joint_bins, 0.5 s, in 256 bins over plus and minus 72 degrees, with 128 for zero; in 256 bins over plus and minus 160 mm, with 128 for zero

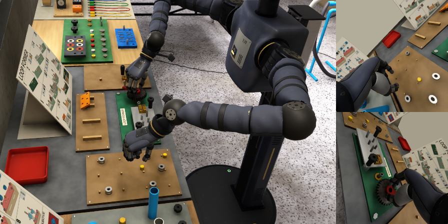R joints 92 49 -112 121 48 -46 47, 489 -122 57, 7 -7 -99, 75 66 1, 21, tips 15 28 124, 23 64 125, 6 63 125, -10 43 56, -22 42 51. L joints 108 69 -119 107 71 -44 36, 555 333 111, -1 0 -100, -98 19 1, 19, tips 15 -23 124, 15 -71 126, 6 -44 74, -10 -41 66, -22 -39 60. Torso joints 709. Base. Camera 685 1108 890, -21 -77 -60, -97 21 8

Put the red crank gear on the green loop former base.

124 127 128 127 124 129 129 15 128 128 128 128 128 128 128 128 128 128 128 128 128 128 128 128 128 128 128 128 128 128 51 128 128 128 128 128 128 128 128 128 128 128 128 128 128 128 128 128 128 128
